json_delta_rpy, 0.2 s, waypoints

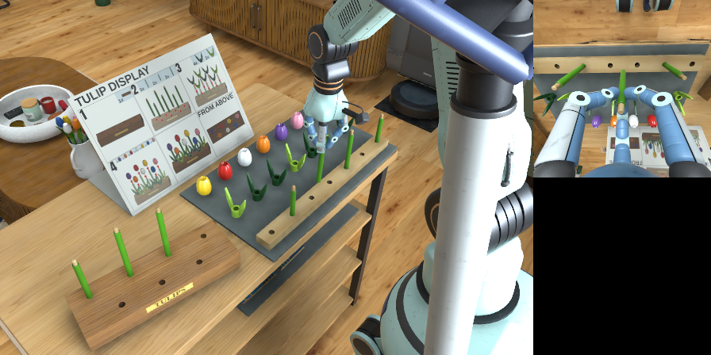R 332 -121 163, 0 -1 -100, 53 85 -1, 6, tips 0 -12 145, 10 6 144, -8 5 145. Base. Camera -118 590 833, 48 -55 -68, -76 -65 0

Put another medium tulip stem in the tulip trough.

{"arm": {"position": {"x": 14.4, "y": 48.0, "z": 8.0}, "rotation": {"roll": 0.0, "pitch": 0.0, "yaw": -2.0}, "grip": 0.00, "thumb": {"thumb_x": 0.0, "thumb_y": 12.3, "thumb_z": -6.2}, "index": {"index_x": -15.7, "index_y": -9.3, "index_z": -10.6}, "middle": {"middle_x": 15.5, "middle_y": -9.4, "middle_z": -10.2}}, "base": {"forward": -0.1, "left": -0.2, "turn_left": 0.0}}
